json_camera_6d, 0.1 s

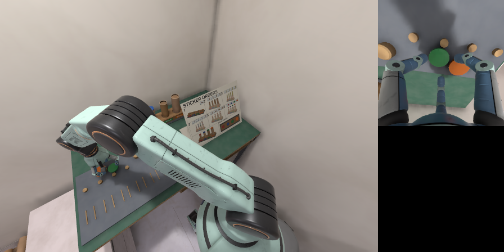R -421 205 659, 0 63 78, -97 18 -15, 61, tips 0 -39 146, 33 19 146, -33 20 147. Base. Camera 700, 0 -63 -77
{"arm": {"position": [-0.421, 0.205, 0.659], "rotation": [0.235, 0.754, -0.613, -0.972, 0.180, -0.152], "gripper": 0.061, "thumb": [0.000, -0.039, 0.146], "index": [0.033, 0.019, 0.146], "middle": [-0.033, 0.020, 0.147]}, "base": [0.000, 0.000, 0.000]}

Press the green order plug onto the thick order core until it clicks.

{"arm": {"position": [-0.421, 0.204, 0.658], "rotation": [0.236, 0.753, -0.614, -0.972, 0.179, -0.154], "gripper": 0.062, "thumb": [0.000, -0.038, 0.147], "index": [0.034, 0.019, 0.147], "middle": [-0.034, 0.020, 0.147]}, "base": [0.000, 0.000, 0.000]}
